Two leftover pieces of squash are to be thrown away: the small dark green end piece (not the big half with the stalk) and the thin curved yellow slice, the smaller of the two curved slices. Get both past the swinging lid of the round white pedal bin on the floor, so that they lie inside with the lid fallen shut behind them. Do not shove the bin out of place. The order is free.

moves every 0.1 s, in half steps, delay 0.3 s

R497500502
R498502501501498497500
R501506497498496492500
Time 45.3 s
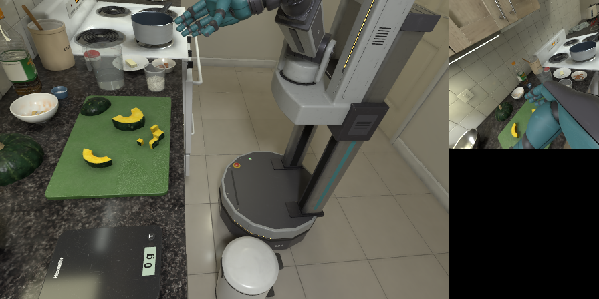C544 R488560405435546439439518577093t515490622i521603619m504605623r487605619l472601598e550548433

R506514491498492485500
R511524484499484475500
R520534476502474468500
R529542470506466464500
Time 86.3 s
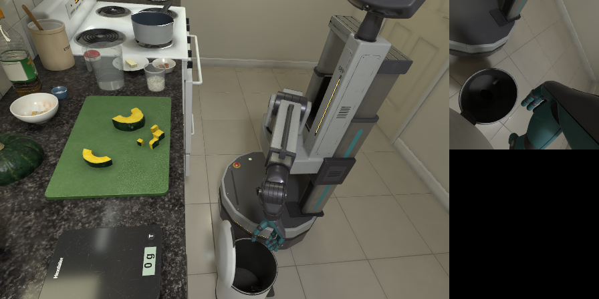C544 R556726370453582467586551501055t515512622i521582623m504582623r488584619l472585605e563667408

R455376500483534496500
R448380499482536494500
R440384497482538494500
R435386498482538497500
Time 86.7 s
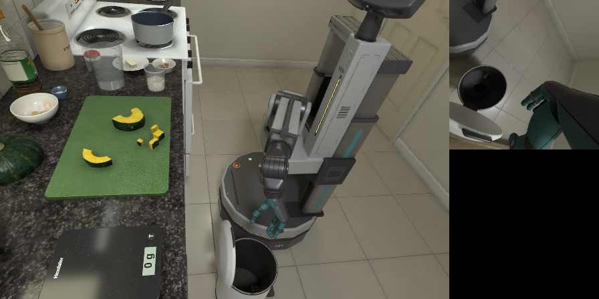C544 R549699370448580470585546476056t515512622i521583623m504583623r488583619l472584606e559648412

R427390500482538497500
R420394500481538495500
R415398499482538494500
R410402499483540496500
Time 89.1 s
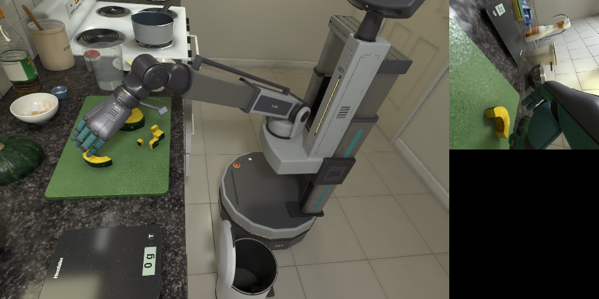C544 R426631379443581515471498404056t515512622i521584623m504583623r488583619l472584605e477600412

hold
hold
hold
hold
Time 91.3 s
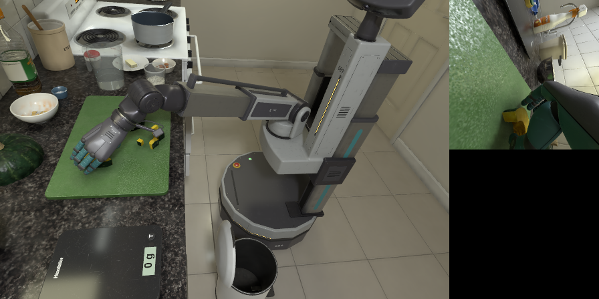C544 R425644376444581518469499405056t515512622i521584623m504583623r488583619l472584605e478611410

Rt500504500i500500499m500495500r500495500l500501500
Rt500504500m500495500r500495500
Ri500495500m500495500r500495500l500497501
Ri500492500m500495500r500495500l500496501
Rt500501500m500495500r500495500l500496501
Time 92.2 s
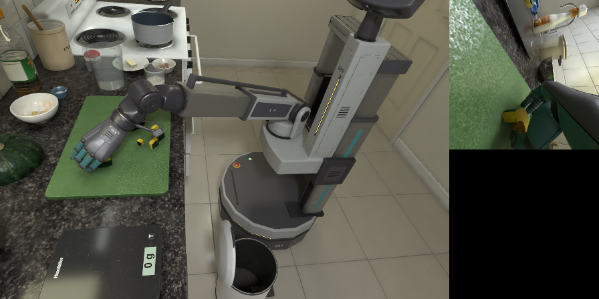C544 R425644376444581518469499405042t515517622i521576623m504573623r488573619l472581607e478611410

Rt500504500m500495500r500495500l500495501
Rt500505500i500497500m500495500r500495500l500495501
Rt500505500i500497500m500495500r500495500l500495500
Rt500505500i500497500m500495500r500495500
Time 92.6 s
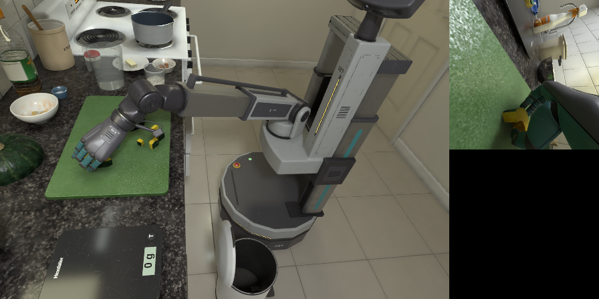C544 R425644376444581518469499405032t515521622i521571623m504566623r488566619l472575608e478611410

Rt499505500i500497500m500495500r500495500l500497500
Rt499505500i500497500m500495500r500495500l500495500
Rt499500500i500497500m500499500r500495500l500494500
Ri500497500m500500499r500495500
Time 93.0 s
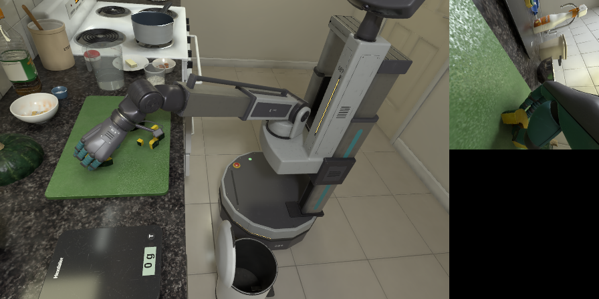C544 R425644376444581518469499405023t515526622i521567623m504561624r488560619l472570608e478611410

Ri500496500r500495500l500495500
Rr500496500l500495500
Ri500496500
Ri500496499l500495500
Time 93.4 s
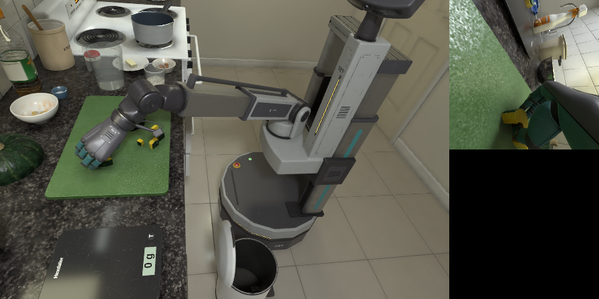C544 R425644376444581518469499405022t515525622i521564623m504562623r488554619l472564608e478611410

Ri500495499l500495500
Rt500504499i500501500r500504500l500498500
Rt501514497i500497500m500497499
Rt503522493i500492498m500495498
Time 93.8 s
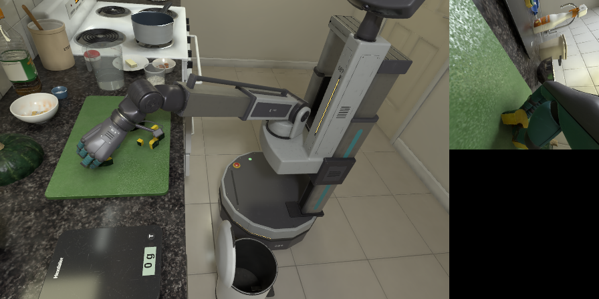C544 R425644376444581518469499405021t515525622i521560622m504561623r488552619l472558608e478611410

Rt503524491i499487496m501493497
Rt502522492m501492497
Rt502522492i499485496m501491497r500498500l500499500
hold
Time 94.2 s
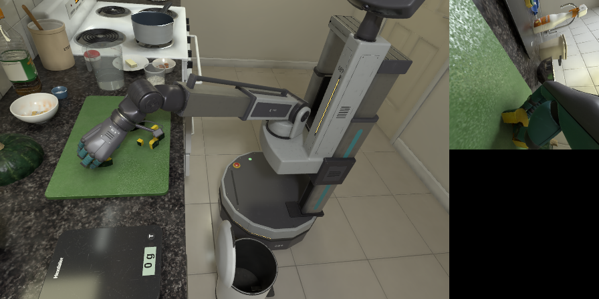C544 R425644376444581518469499405017t515529621i521561622m504561623r488556619l472558608e478611410

hold
hold
hold
R499492503
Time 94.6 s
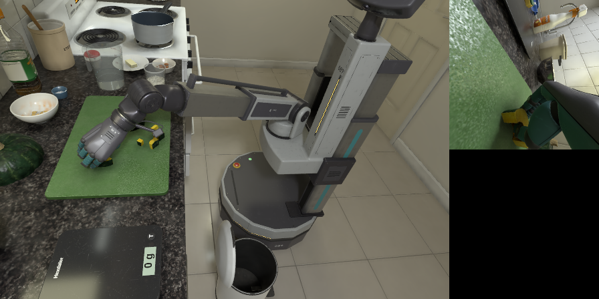C544 R425644376443581518469499405016t515529622i521559622m505560623r488554619l472557607e478611410

R499480503
R499462503
R499450503
R497442502
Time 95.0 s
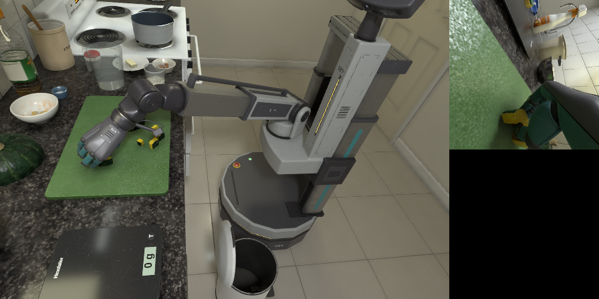C544 R425642376443581518469499405016t515529622i521559622m505560623r488554619l472557607e478609410

R497442502
R499458503
R499472503t503523491i499488496
hold
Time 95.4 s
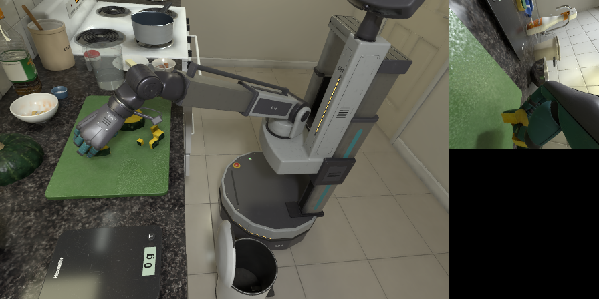C544 R425631377444581518469499405016t515528622i521559622m505560623r488554619l472557607e477599409

R498496501
hold
hold
R507490503498496501500
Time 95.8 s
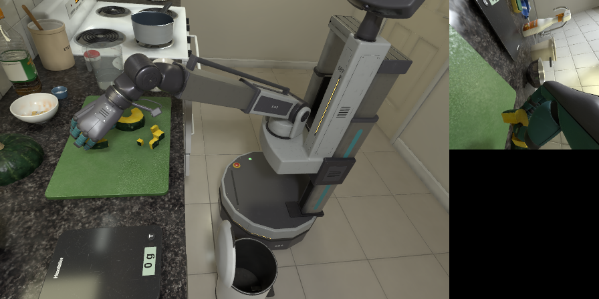C544 R425627377444581518469499405016t515529622i520559622m505560623r488554619l472557607e477596409

R518480503497492502500
R542470503495486503500
R567462501495480503500
R594462501498472504500
R612470499502466503500
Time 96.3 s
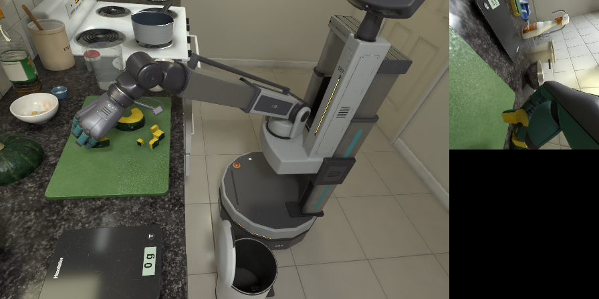C544 R429624376441580513474496403016t515529622i520559622m505560623r488554619l472557607e481594412

R626486498504462502500
R628498498506460501500
R630514497510458501500
R627524497513458502500
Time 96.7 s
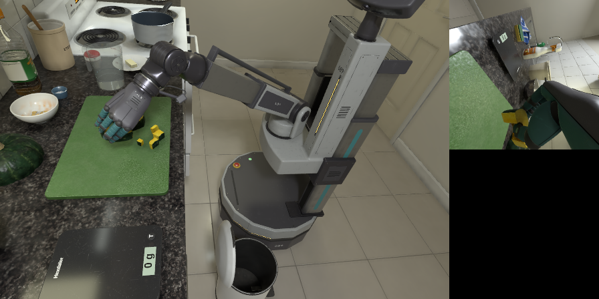C544 R448618375438578501494496400016t515529622i520559622m505560623r488554619l472557607e497590418

R624536496513456502500
R620544496513456502500
R617554499513458502500
R614562498515458502500
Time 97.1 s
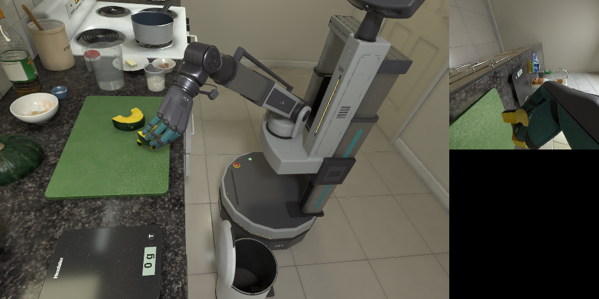C544 R476621374437577488523503403016t515529622i520559622m505560623r488554619l472557607e515594422

R609570498515458502500
R605576499517458504500
R599584500517458504500
R593590499517460504500
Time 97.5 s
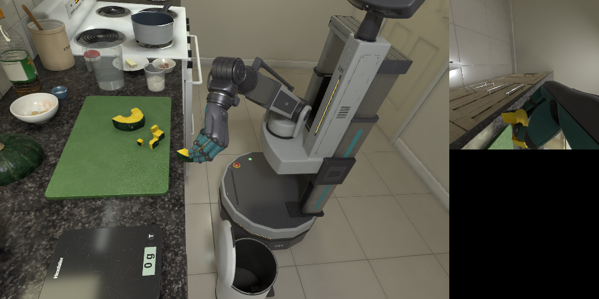C544 R501633373441577476551514415016t515529622i520559622m505560623r488554619l472557607e529603423

R589596499518462503500
R583600498519462505500
R576606498518464506500
R570610499518466506500
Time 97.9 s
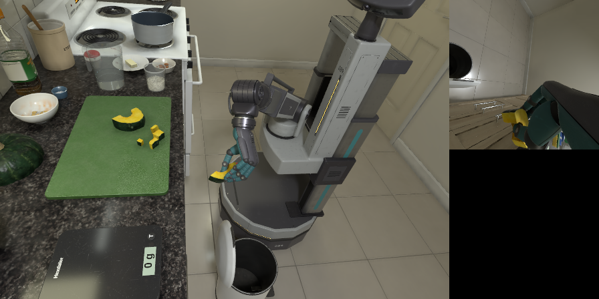C544 R522651372445578469572525436016t515529622i520559622m505560623r488554619l472557607e541617421

R564612501518468506500
R557614500518468506500
R549616500519470507500t502523491m500492496
R544620499517472508500
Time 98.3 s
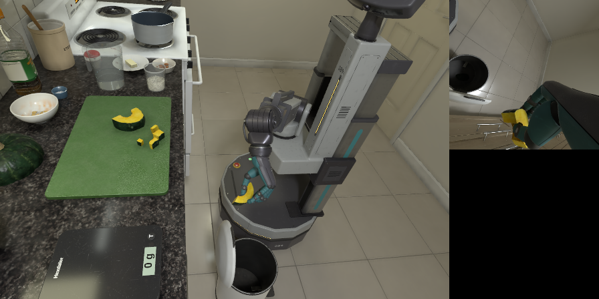C544 R540677371450579465585537463016t515529622i520559622m505560623r488554619l472557607e551634417

R538622500517472508500
R533622501515474509500
R528624499515474509500
R523626500514474508500
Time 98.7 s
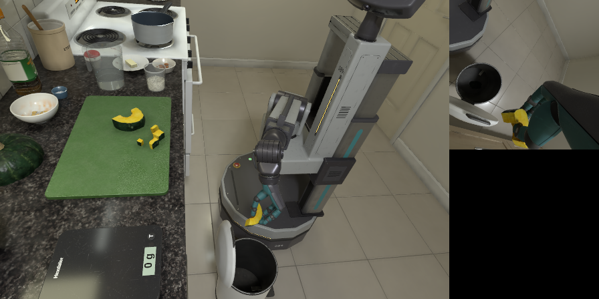C544 R549699371452580465588545484016t515528622i520559622m504560623r488554619l472557607e558653412

R517626501512474509500
R514626503512474509500
R509626504511474507500
R505626504510474505500
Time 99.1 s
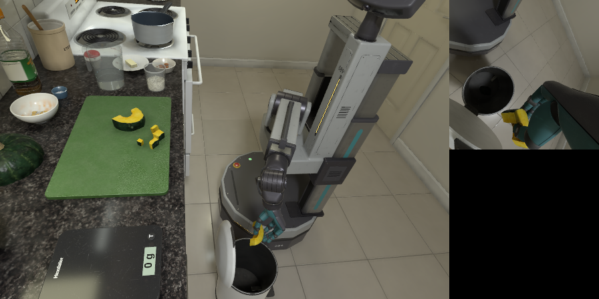C544 R554727370453581465585552506016t515528622i520559622m504560622r488554619l472557607e563673407

R502626503508474505500
R500626504506474501500
R497626507504474500500
R494622506503476498500
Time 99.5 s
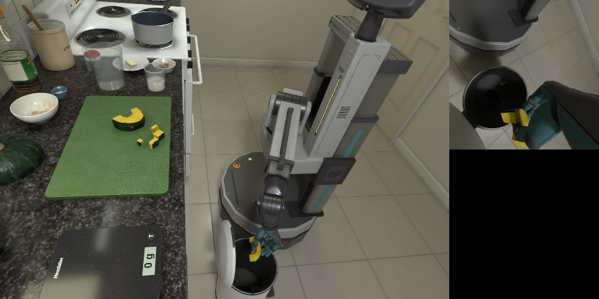C544 R556754371455581462579556526016t515528622i520559622m504560622r488554619l472557607e565695403

R493606504501480497500
R492586502500482496500t501523492m500492497
R493558504500488496500
R495536503501492497500
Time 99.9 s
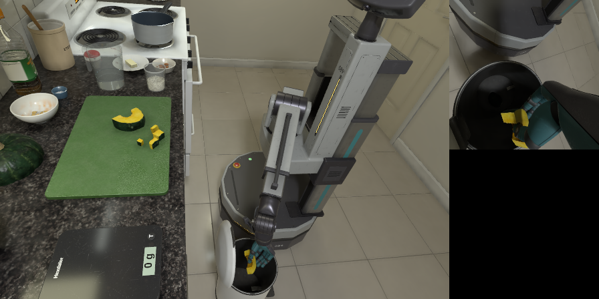C544 R556781371462582457572555541016t515528622i520559622m504560622r488554619l472557607e563717401

R497516502
hold
hold
hold
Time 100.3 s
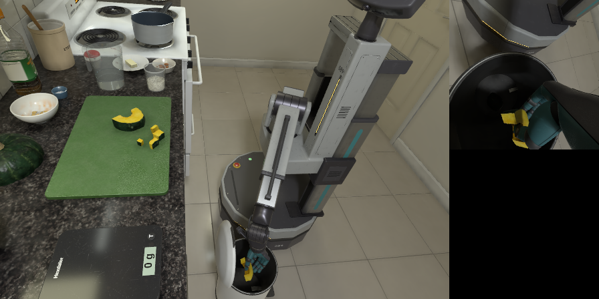C544 R555793372468583454570554547016t514528622i520559622m504560623r488554619l472557607e561725400

hold
hold
R500496500
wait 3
Rt501512496i500494498m500496498
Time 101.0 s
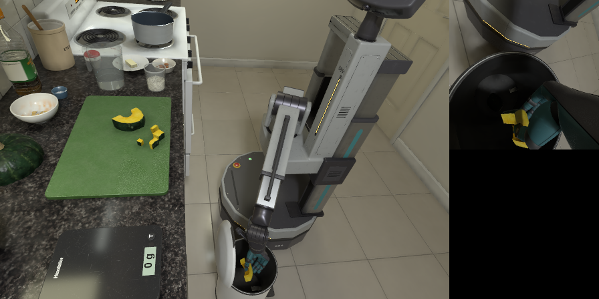C544 R555793372468583454570554547017t514528622i520559622m503560623r488554619l472557607e561724400

Rt500501500i500501500m500501500
Rt500499500r500501500l500501500
hold
Rt500500499i499500500m500501500r500502500l500502500
Rt500499500i500501500r500502500l500502500
Rt500496499i500505500m500505499r500506500l500505500
Rt501494499i501510500m500508499r500507499l501508500
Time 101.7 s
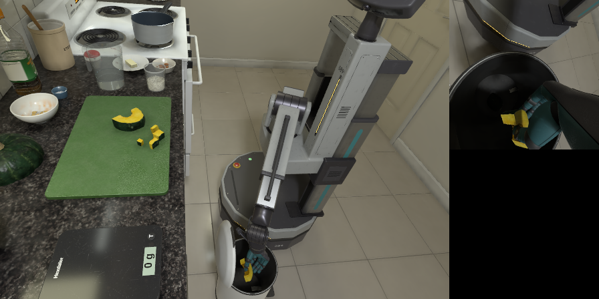C544 R555793372468583454570554547021t514526622i520561622m503562623r488555619l472558608e561724400

Rt501494500i501513500m500510500r500516500l499513500
Rt501498500i501508500l500510500
Rt500501500i500503500l501507500
Rt500502500i500499500m501501500
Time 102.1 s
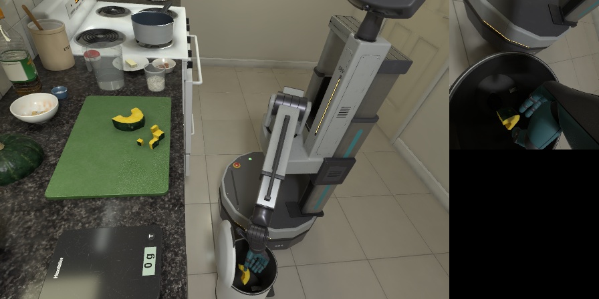C544 R555793372468583454570554547037t515520622i521573623m503571623r488567619l472569608e561724400

Rr500501500l501502500
Rl499502500
Rl499502500
hold
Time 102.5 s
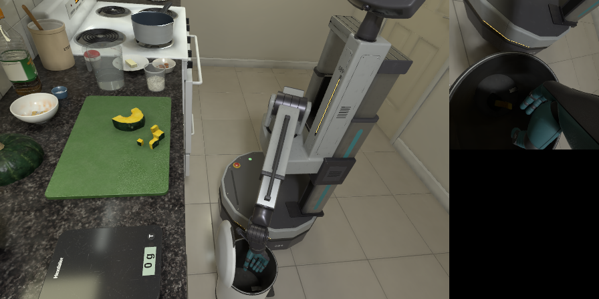C544 R555793372468583454570554547037t515521622i521573623m504573623r488573620l473573608e561724400

hold
hold
R498488501t500496500i500504500m500504500r500505500l500504499
R498474501t500493500i500508500m500508500r500508500l500508499
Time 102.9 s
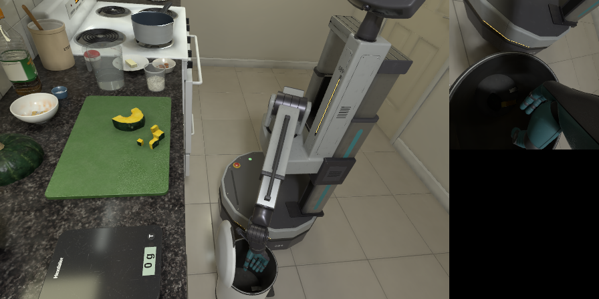C544 R555793372468583454570554547037t515521622i521573623m504573623r488573620l472575608e561724400

R498450501t500490500i500510500m500511500r500511500l500509498
R500428500t500489500i500511500m500511500r500511500l500509498
R500402500t500488500i500511500m500511500r500511500l500509497
R498388501500506500500t500488500i500511499m500511500r500511500l500508497
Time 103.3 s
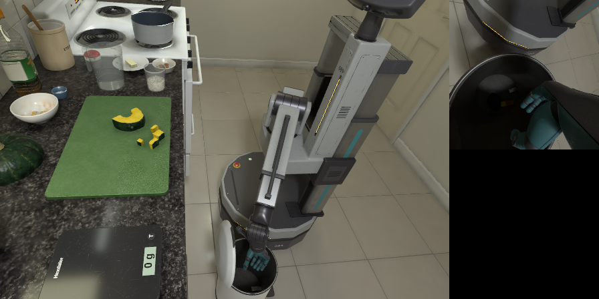C544 R555787372468583454570554547050t515515622i521580623m504580623r488581620l472582606e561720401

R495394508499524498500t500488500i500510498m500511500r500511500l500508497
R492408514499540498500t500489500i500510497m500511500r500511500l500508496
R491420515500550500500t500489500i500510497m500511500r500511500l500508496
R491426515500552500500l500507496
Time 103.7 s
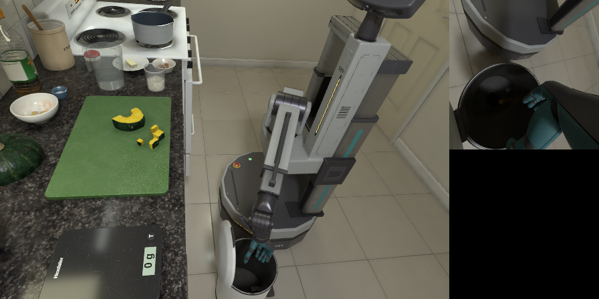C544 R555766372465583456573553542078t515501622i521594622m504594623r488595620l472592603e561702403

R491428515500554500500
R489428516500554500500
R489428516500554500500
R489428516500552500500
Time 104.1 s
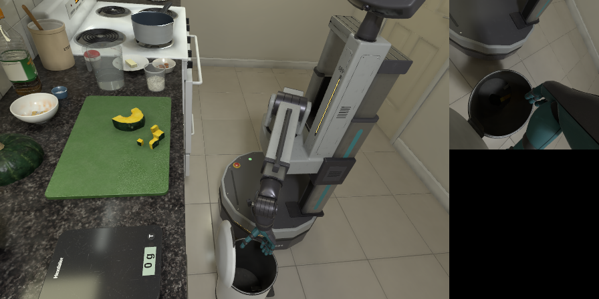C544 R552750376452583472584553513093t515490622i521603619m504605623r487606620l472601599e562688407

R488428515500552500500
R485428514500552500500
R468418508500542500500
R445410503500528500500
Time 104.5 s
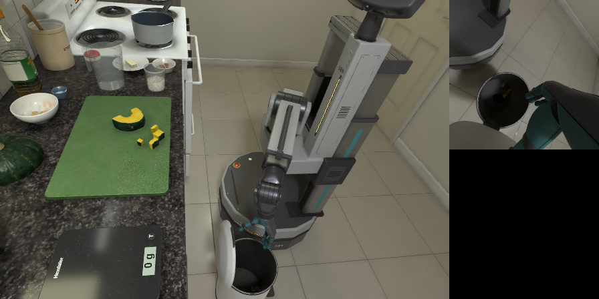C544 R550735380445583492583553481093t515490622i521604619m504605623r487606620l472602598e562676410

R425408497500516500500
R410416492
R397436489
R387462488
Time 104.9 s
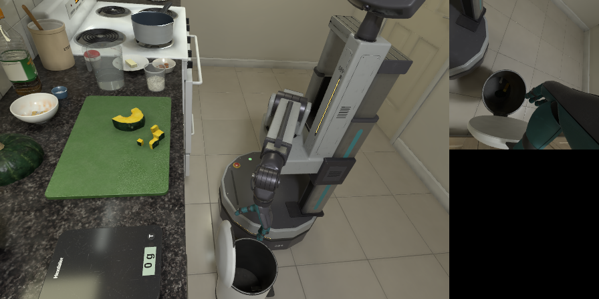C544 R540717381445583504577553463093t515490622i521604619m504605623r488606620l472602598e555662409

R387486488
R395506490
R415532491
R436550492
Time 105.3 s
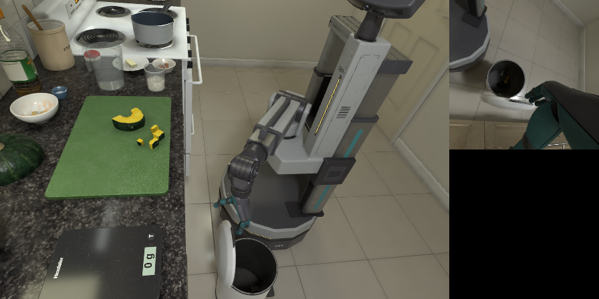C544 R518708379445584505577552463093t515490622i521604619m504605623r488606620l472602598e535654405

R470554497
R503550501
R529536505
R544520506
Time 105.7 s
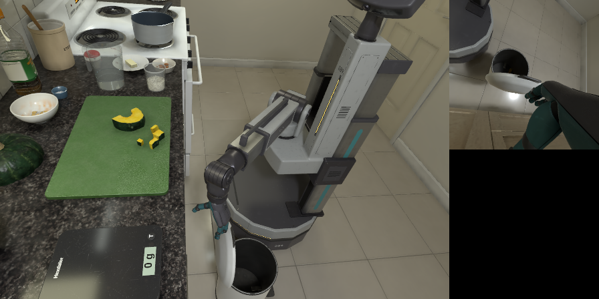C544 R504717377445583505576553463093t515490622i521604619m504605623r488606620l472602598e524661402

R549510507
R552504508
R552500508
R552500508
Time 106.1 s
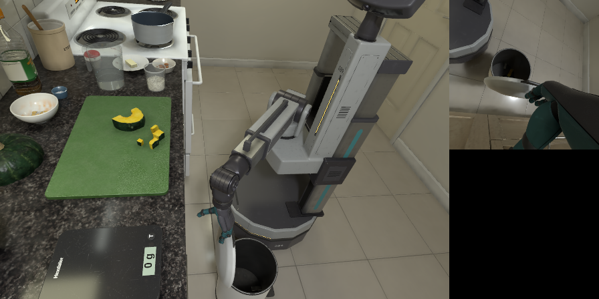C544 R514722378444583505576553463093t515490622i521604619m504605623r488606620l472602598e532666404

R554500507
R554498507
R551490506
R546480507
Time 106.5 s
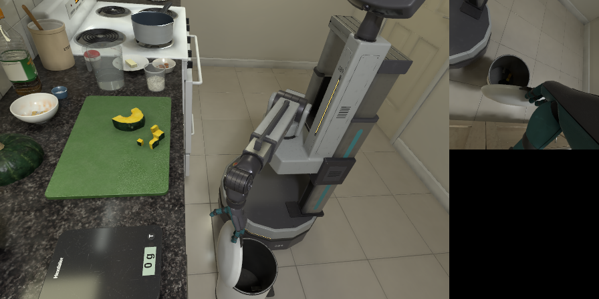C544 R526722380444583505576554463093t515490622i521604619m504605623r488606620l472602598e542666406

R539464506
R529450505
R517438504
R508434502
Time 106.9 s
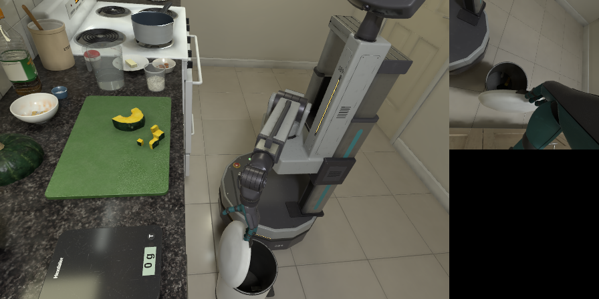C544 R535717381444583505576553463093t515490622i521604619m504605623r488606620l472602598e550663408

R504448502
R501466502
R500482500
hold
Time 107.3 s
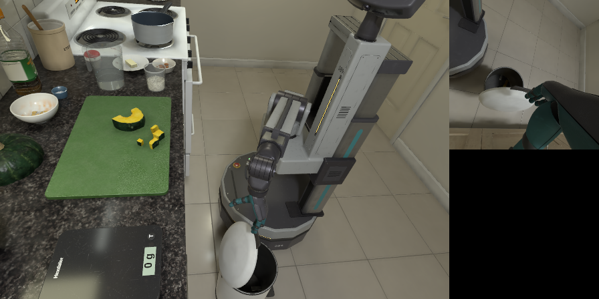C544 R537705381444583505576553463093t515490622i521604619m504605623r488606620l472602598e552653409

hold
hold
hold
R497500502
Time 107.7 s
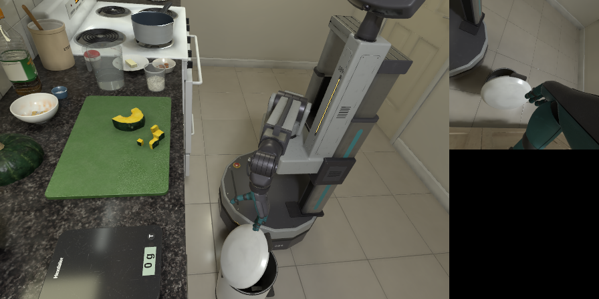C544 R538703381444583505576553463093t515490622i521604619m504605623r488606620l472602598e553651408

hold
hold
R498500501
hold
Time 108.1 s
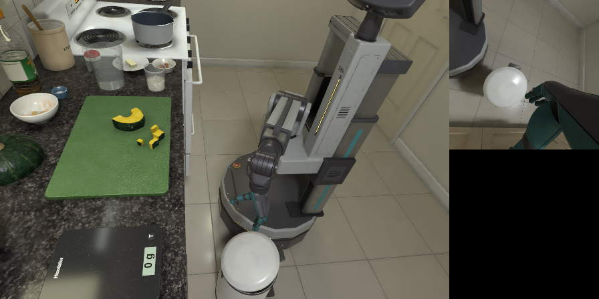C544 R537704381444583505576553463093t515490622i521604619m504605623r488606620l472602598e552651408

hold
hold
hold
hold
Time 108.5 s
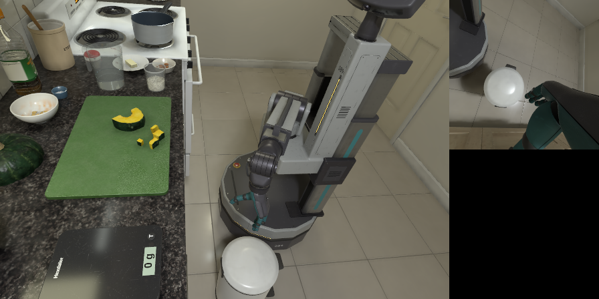C544 R537704381444583505576553463093t515490622i521604619m504605623r488606620l472602598e552651408

hold
hold
hold
hold
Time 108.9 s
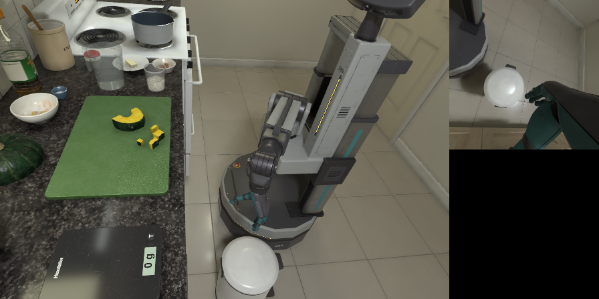C544 R537704381444583505576553463093t515490622i521604619m504605623r488606620l472602598e552651408

hold
hold
hold
hold
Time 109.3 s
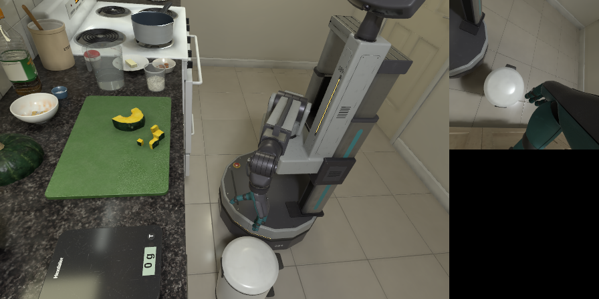C544 R537704381444583505576553463093t515490622i521604619m504605623r488606620l472602598e552651408

done
